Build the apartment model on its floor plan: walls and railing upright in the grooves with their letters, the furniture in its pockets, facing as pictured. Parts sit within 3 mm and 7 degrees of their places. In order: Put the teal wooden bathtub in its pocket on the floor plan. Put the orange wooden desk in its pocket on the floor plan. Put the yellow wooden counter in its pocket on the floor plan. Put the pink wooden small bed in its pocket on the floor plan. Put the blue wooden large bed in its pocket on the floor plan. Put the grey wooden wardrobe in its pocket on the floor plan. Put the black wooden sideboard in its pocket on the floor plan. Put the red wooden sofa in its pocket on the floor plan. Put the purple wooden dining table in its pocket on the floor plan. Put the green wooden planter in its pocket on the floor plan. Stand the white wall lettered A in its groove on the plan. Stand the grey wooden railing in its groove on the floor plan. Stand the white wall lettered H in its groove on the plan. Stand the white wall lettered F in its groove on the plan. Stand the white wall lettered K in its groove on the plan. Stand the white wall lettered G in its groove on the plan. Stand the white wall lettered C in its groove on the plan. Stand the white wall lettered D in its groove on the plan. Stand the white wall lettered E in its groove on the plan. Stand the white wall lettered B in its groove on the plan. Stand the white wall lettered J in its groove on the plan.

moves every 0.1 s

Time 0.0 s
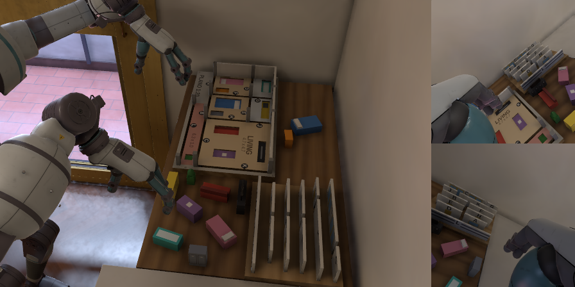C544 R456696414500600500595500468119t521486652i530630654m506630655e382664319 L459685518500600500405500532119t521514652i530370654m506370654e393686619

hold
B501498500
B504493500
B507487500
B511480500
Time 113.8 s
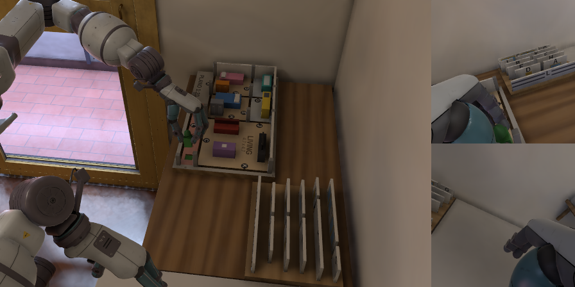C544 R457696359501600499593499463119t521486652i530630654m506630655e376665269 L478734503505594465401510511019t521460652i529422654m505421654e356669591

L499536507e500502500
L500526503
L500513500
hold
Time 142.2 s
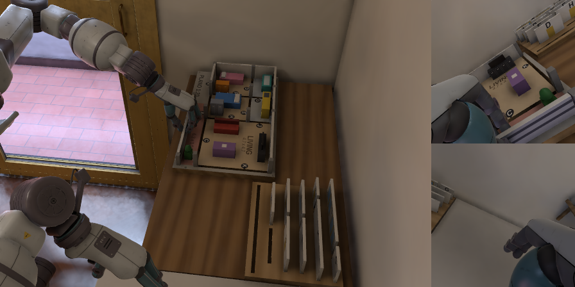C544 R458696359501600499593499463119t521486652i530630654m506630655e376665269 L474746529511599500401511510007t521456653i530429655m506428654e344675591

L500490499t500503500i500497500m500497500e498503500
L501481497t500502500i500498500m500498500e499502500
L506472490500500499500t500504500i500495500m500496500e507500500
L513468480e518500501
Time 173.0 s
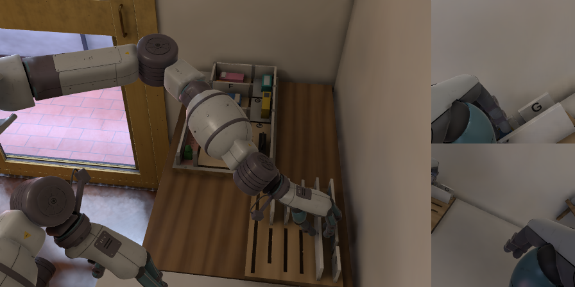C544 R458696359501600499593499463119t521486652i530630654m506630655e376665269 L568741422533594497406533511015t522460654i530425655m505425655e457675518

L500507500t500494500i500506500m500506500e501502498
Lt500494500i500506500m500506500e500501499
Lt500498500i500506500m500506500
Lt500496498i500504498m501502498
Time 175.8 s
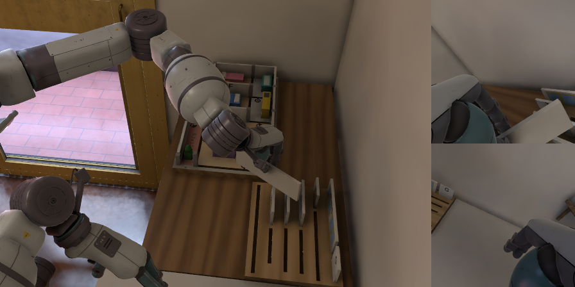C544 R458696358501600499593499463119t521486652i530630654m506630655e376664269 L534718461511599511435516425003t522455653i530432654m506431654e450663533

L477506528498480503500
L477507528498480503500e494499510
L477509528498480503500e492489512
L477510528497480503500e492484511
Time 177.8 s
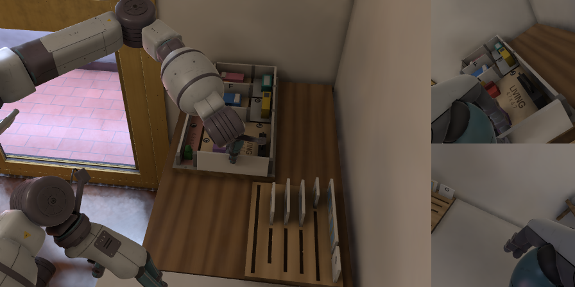C544 R458696359501600499593499463119t521486652i530630654m506630655e376665269 L513738487499600501487501401003t522455653i530432654m506431654e441660545

L501502504499503500500
L499500503
L497500503500501500500
L498500504500499500500
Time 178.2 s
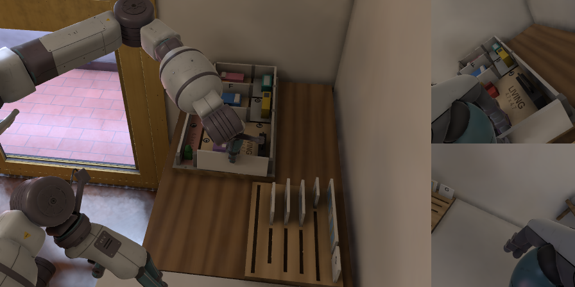C544 R458696359501600499593499463119t521486652i530630654m506630655e376665269 L512738488499600501485501401003t522455653i530432654m506431654e439661547

L499500506500497500500
L501500508500497500500
L502500509
hold
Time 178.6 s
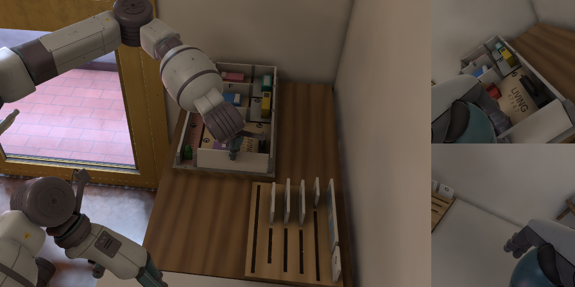C544 R458696359501600499593499463119t521486652i530630654m506630655e376665269 L513738492499600501488501401003t522455653i530432654m506432654e438661548

Lm500506498
L500500500
hold
hold
L500500500501500500500
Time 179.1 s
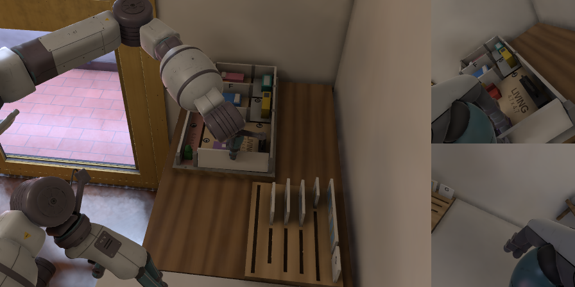C544 R458696358501600499593499463119t521486652i530630654m506630655e376665269 L513738492499600501488501401003t522455653i530432654m506431654e438661549

L500502500
L501504500501500500500
L501504500
L500503501
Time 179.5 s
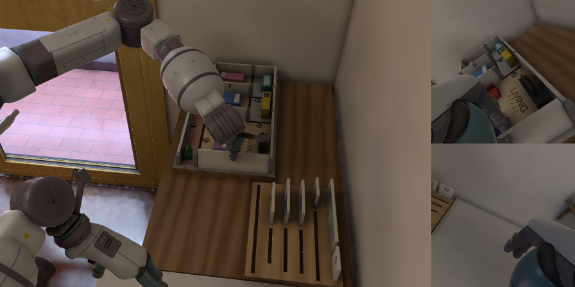C544 R458696358501600499593499463119t521486652i530630654m506630655e376665269 L513740492499600502488502401003t522455653i530432654m506431654e439662548

L500502503
L500501504502500500500
L500501502505500500500
L500500498507500499500
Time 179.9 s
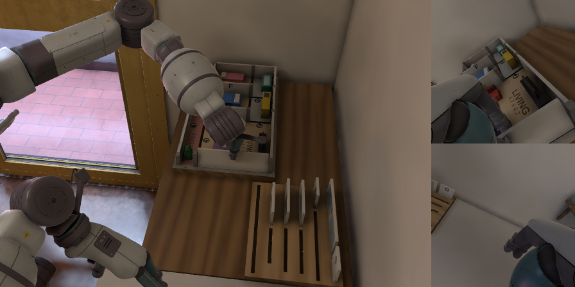C544 R458696359501600499593499463119t521486652i530630654m506630655e376665269 L513740493499600506488506401003t522454653i530432654m506431655e439662548

L500500494509500499500e511497486
L499501493509500499500e512496484
L499503493507500499500
L499504496
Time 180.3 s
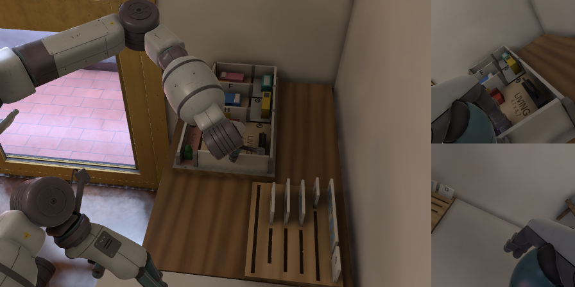C544 R458696358501600499593499463119t521486652i530630654m506630655e376664269 L513741491501599516488516402003t522454653i530432654m506431655e443661542

L500505498
L500504499
hold
hold
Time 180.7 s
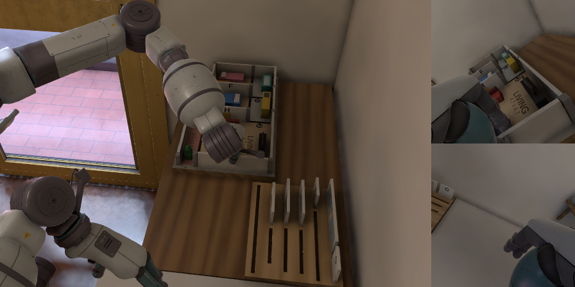C544 R458696359501600499593499463119t521486652i530630654m506630655e376665269 L513742490501599516488516402003t522454653i530432654m506431655e444662541

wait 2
L500501500t501486496i499509497m500504498
Lt500498500i500502500m500501500
Lt500501500i500499500m500499500
hold
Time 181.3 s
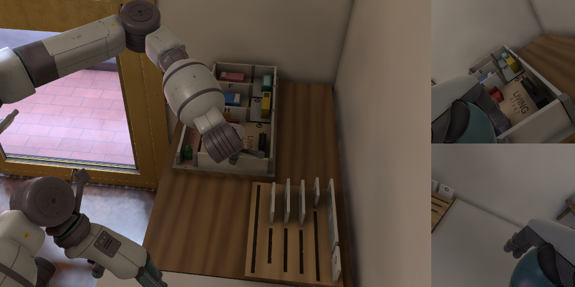C544 R458696358501600499593499463119t521486652i530630654m506630655e376665269 L513742490501599516488516402005t522456653i530431655m505430655e444662541

L500500500t500500499i500499499m500499499
L501497500t500500499i500499500m500499500
L502489499500501500500t500504500i500496500m500495500
L504481495500503500500t500503500i500496500m500496500
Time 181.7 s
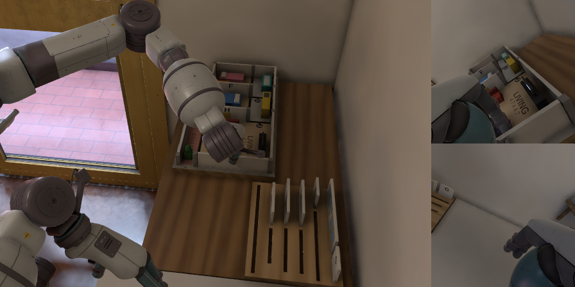C544 R458696359501600499593499463119t521486652i530630654m506630655e376665269 L513741490501599516488516402009t522458652i530429655m505428655e444661541

L510474485501508500500t500504500i500495500m500495500
L518473475502513500500t500502500e510485485
L524478467503517499500e513485478
L527485463503519498500e514488476
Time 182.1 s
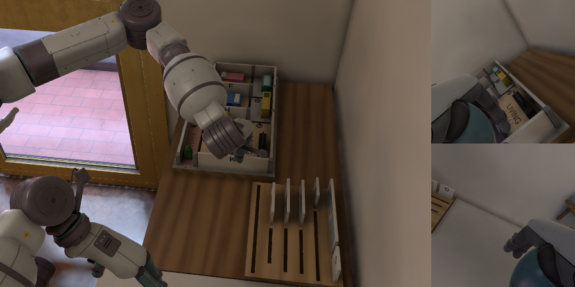C544 R458696359501600499593499463119t521486652i530630654m506630655e376664269 L520730482504598518473518406017t521461653i530424655m505423655e447656536

L528492462503520498500e514491475
L528495462503521498500e512493478
L527498462503521498500e511496479
L527500462502521497500e510497480
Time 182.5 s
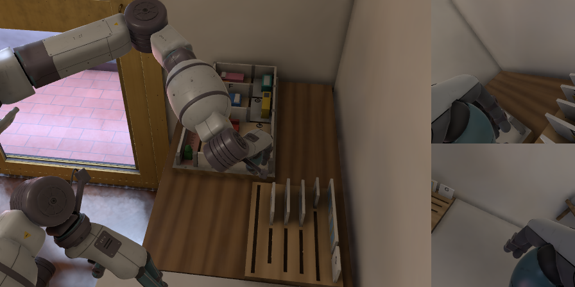C544 R458696359501600499593499463119t521486652i530630654m506630655e376664269 L531728467511597521448523418017t521461653i530424655m505423655e452653527

L528501462502520497500e509497481
L528501463502520497500e508496482
L527502463501521497500e507498484
L527502462501521497500e507500484
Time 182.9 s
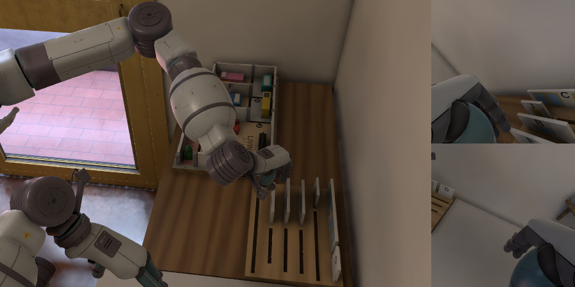C544 R458696358501600499593499463119t521486652i530630654m506630655e376664269 L543728451520596520428528436017t521461653i530424655m505423655e456652519

L527503463501521496500e506502486
L528501462501521496500e506502486
L527503464500520496500e505503488
L527501463500520496500e505504488
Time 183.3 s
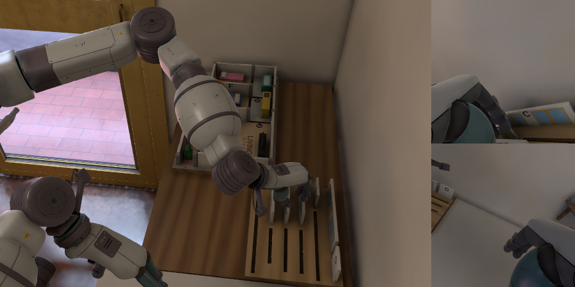C544 R458696358501600499593499463119t521486652i530630654m506630655e376664269 L554728436528595516415532459017t521461653i530424655m505423655e458652512

L527503464500521496500e506506488
L528502464500521496500e505504488
L528503464499521496500e504504487
L527506464499521497500
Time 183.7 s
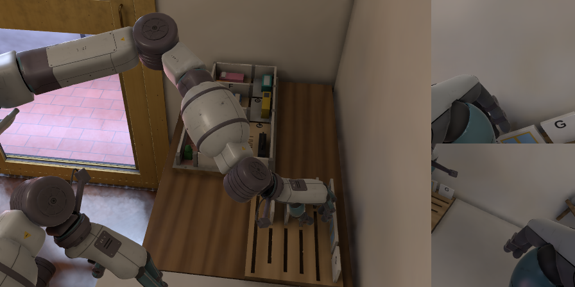C544 R458696359501600499593499463119t521486652i530630654m506630655e376665269 L565729422536593508408537484017t521461653i530424655m505423655e461653506

L526507465499520497500
L524509469499518497500
L519510476499514497500
L513511485499510498500e503510492
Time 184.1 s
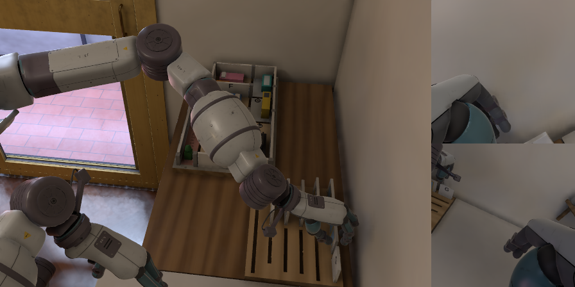C544 R458696358501600499593499463119t521486652i530630654m506630655e376665269 L575731409540592499408540507017t521461653i530424655m505423655e463658500

L506507493e501505497
Le500502500
L500501501499500499500
hold
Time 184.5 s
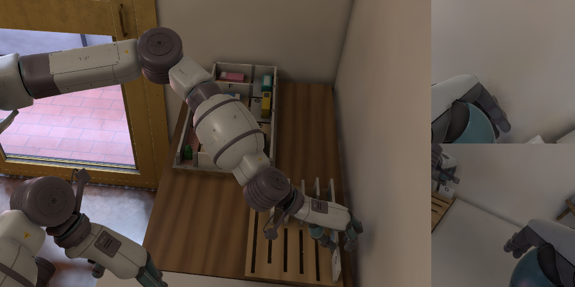C544 R458696359501600499593499463119t521486652i530630654m506630655e376664269 L577733407541591497409541510017t521461653i530424655m505423655e463659499

hold
hold
L500506500
L500513500499501500500
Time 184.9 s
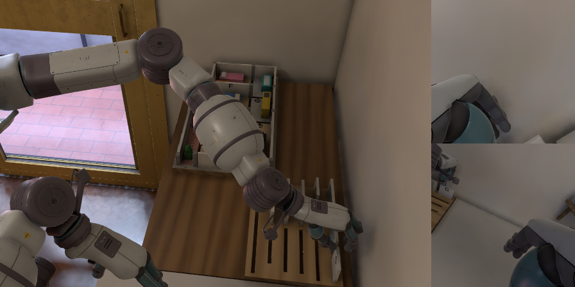C544 R458696358501600499593499463119t521486652i530630654m506630655e376664269 L577734407541591496409541510017t521461653i530424655m505423655e463660499

L500521500e501509498
L500523500i500502500m500502500
L499521499t500496501i500505500m500506500
L500516500i500505500
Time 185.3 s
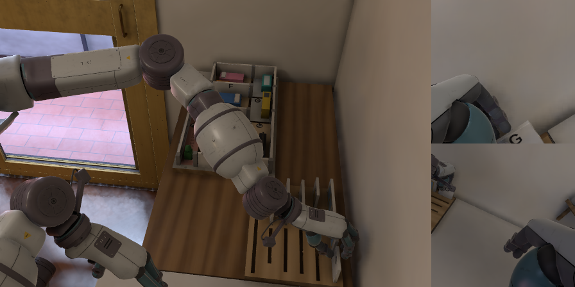C544 R458696358501600499593499463119t521486652i530630654m506630655e376665269 L577742407541591495409541511015t521461653i530426655m505425655e464664498

L500508500i500506500m500506500
Lt500494500i500506500m500506500
Lt500499500i500506500m500506500
Lt500494498i500503498m501502498
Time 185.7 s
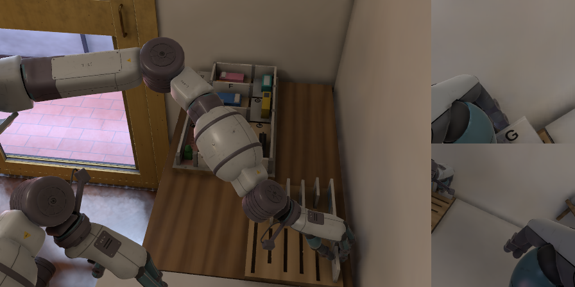C544 R458696359501600499593499463119t521486652i530630654m506630655e376665269 L577744407541591495410541511006t521458654i530431656m505432656e464666498

Lt501485495i499508496m501503497
L501498500t502476491i499512494m501505496
L501492500t503476491i499514494m500507496
L501484500m500508496
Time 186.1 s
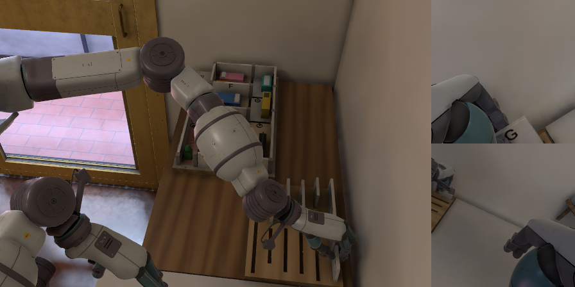C544 R458696359501600499593499463119t521486652i530630654m506630655e376665269 L577743407541591495409541511004t521455653i530432654m506431654e464665498

L500478500e499485502
L500470501m501507497
L499461502500499500500
L498457510500497500500e495477512
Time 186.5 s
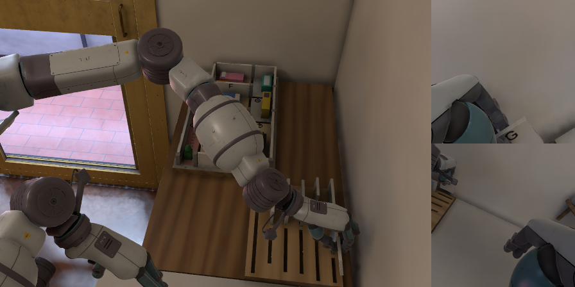C544 R458696358501600500593499463119t521486652i530630654m506630655e376665269 L577732407541591495410541510003t521455653i529432654m506432654e463659500

L495460522500494501500e493476518
L492468537500490502500e490480525
L490477548499487502500e488485531
L488488555499486502500e487490533
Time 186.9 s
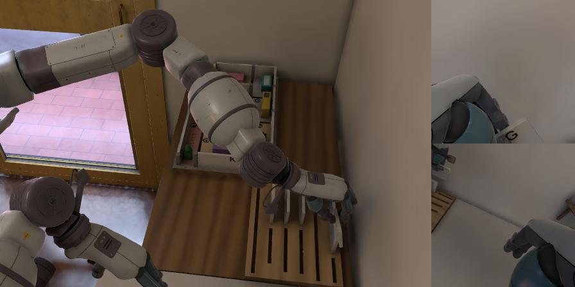C544 R458696358501600500593499463119t521486652i530630654m506630655e376665269 L574719420540592500408540499003t521455653i529432654m506432654e459651509

L488493558499485502500e486494534
L487498559500485503500e486496532
L488499558500485503500e486497530
L488501558499485502500e486500529
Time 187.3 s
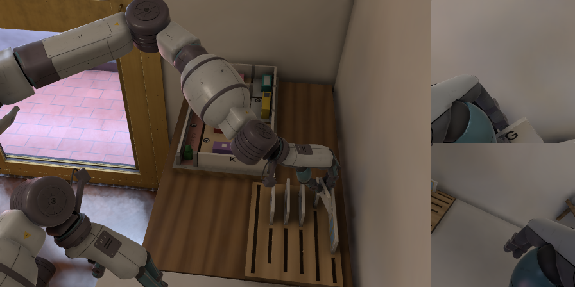C544 R458696359501600500593499463119t521486652i530630654m506630655e376665269 L569716443537593506409537480003t521455653i529432654m506432654e453649523

L487502558499484502500e485502529
L487502559499484502500e484502529
L487502559499484503500e484501527
L488502559499484502500e484503526
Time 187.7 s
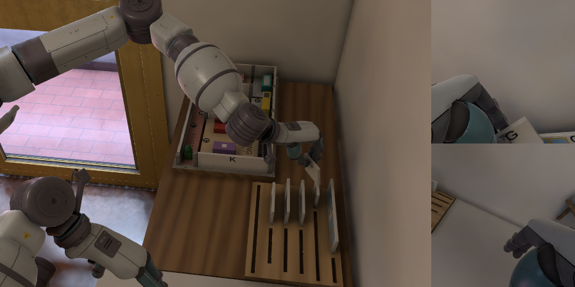C544 R458696359501600500593499463119t521486652i530630654m506630655e376664269 L563717467533594511415534460003t521455653i529432654m506432654e447650535

L488502558499485502500e484505525
L488501558499485502500e483505525
L488501559499485502500e483502523
L487501559499484502500
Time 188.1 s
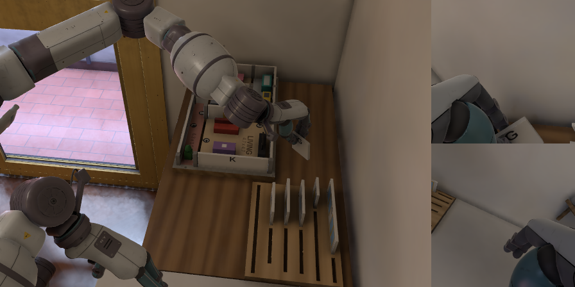C544 R458696359501600500593499463119t521486652i530630654m506630655e376665269 L558718490528595515424531443003t521455653i529432654m506432654e440651545

L487502558499484502500
L488501558499485501500e482505521
L488501559498485501500e482503520
L488501559498485501500
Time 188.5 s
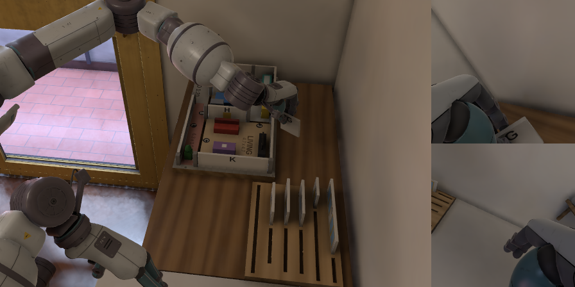C544 R458696358501600500593499463119t521486652i530630654m506630655e376665269 L552718514523596518438528427003t521455653i529432654m506432654e432653554

L488500558498484501500
L487502558499485501500
L488501558499485501500e484505515
L488502559499485501500e484503514
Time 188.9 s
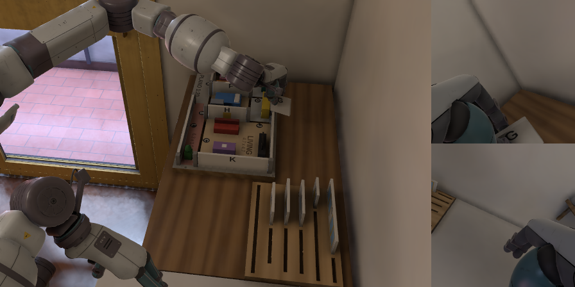C544 R458696359501600500593499463119t521486652i530630654m506630655e376665269 L547719538518597519454525415003t521455653i529432654m506432654e425656561

L488501558498485500500e487505512
L487501559498484500500e486506512
L487501559498485500500e489506510
L488502557499485500500e490504508
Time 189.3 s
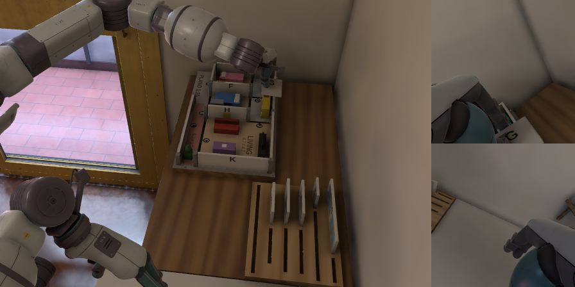C544 R458696359501600500593499463119t521486652i530630654m506630655e376665269 L542720561513597519473522406003t521455653i529432654m506432654e420658566

L488504554499486500500e493503506
L490506545499488500500
L493508532499492500500
L497507518500496500500
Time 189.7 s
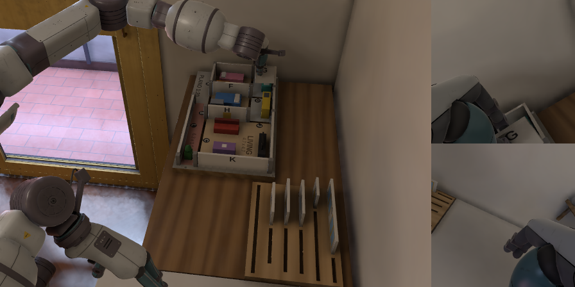C544 R458696359501600499593499463119t521486652i530630654m506630655e376665269 L537722580510598518489520403003t521455653i529432654m506432654e417660568

L499504508501498500500
hold
hold
L500503499499501500500
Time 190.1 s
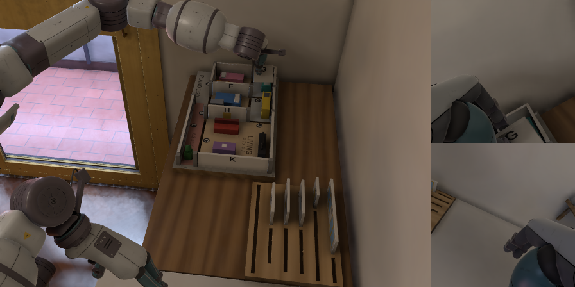C544 R458696358501600499593499463119t521486652i530630654m506630655e376665269 L537723582510598519490520403003t521455653i529432654m506432654e417660568

L500507500497501500500
L500509500
L500507501
L499505500
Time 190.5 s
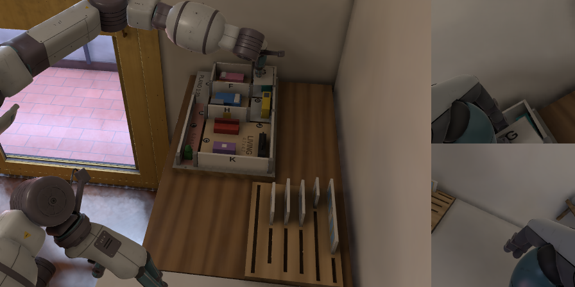C544 R458696359501600499593499463119t521486652i530630654m506630655e376665269 L537726582510598517490518402003t521455653i529432654m506432654e417661569

L498503500
L498504500500500501500
L501507501499500503500
L503513502497501504500
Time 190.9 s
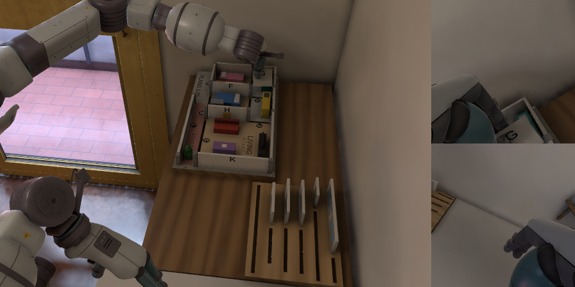C544 R458696359501600499593499463119t521486652i530630654m506630655e376665269 L537728582508598516489517402003t522455653i529432654m506432654e417661568

L505517502495501505500
L504520503494500505500
L503521503493500504500
L501519503494500502500t503477491i500513495m500506498
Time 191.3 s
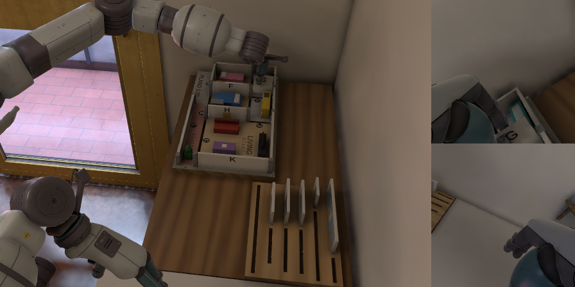C544 R458696358501600499593499463119t521486652i530630654m506630655e376665269 L538736583502600508488509401003t522455653i529432654m506432654e421662566

L500515503495500501500
L500509501497500500500
L500503501
hold
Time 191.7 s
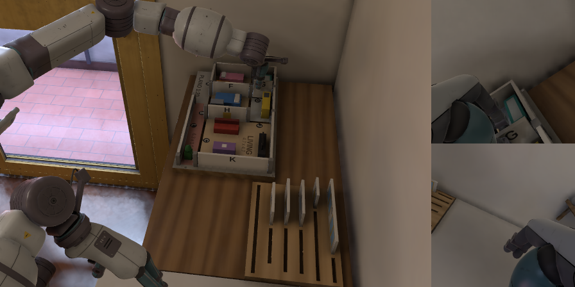C544 R458696359501600499593499463119t521486652i530630654m506630655e376665269 L538740583501600504488504401003t522455653i530432654m506432654e421663565

hold
L500501500
L500503500e503497499
L500505500500499500500
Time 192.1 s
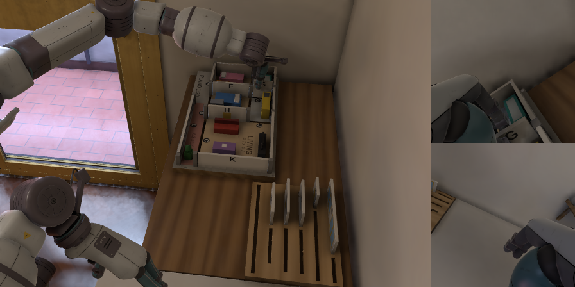C544 R458696359501600499593499463119t521486652i530630654m506630655e376665269 L538740583501600504488504401003t522455653i530432654m506432654e421663565

L500504500
L500503501
L501501503
L501501503502500500500
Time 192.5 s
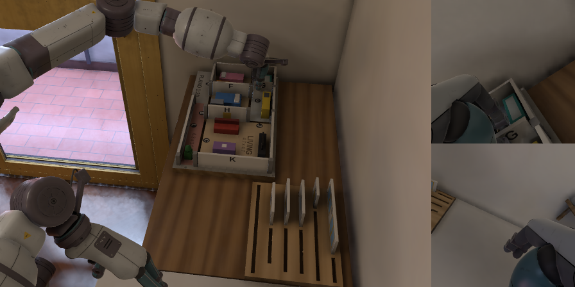C544 R458696358501600499593499463119t521486652i530630654m506630655e376665269 L538741583501600504489504401003t522455653i530432654m506432654e422663565

L500501502504500499500
L500501498507500499500
L499501495510500499500
L499502493510500499500
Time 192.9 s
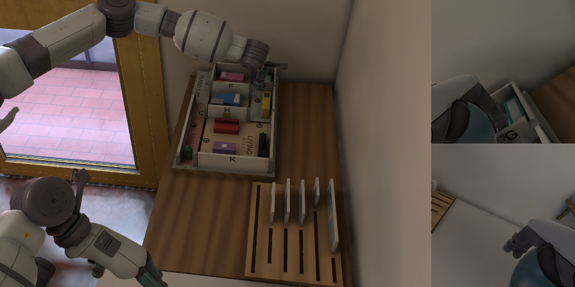C544 R458696359501600499593499463119t521486652i530630654m506630655e376664269 L538742583502599512489513401003t522455653i530432654m506431655e423663564

L499503495507500499500
L499504497
L500505498500500500500
L500505498
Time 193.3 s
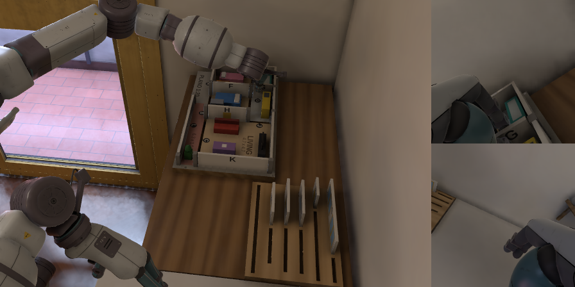C544 R458696359501600499593499463119t521486652i530630654m506630655e376664269 L538743582503598518489519402003t522455653i530432654m506431655e423664564

hold
hold
hold
Lt501489496i500507497m500504498
L499501499t500501500i500501500m500501500
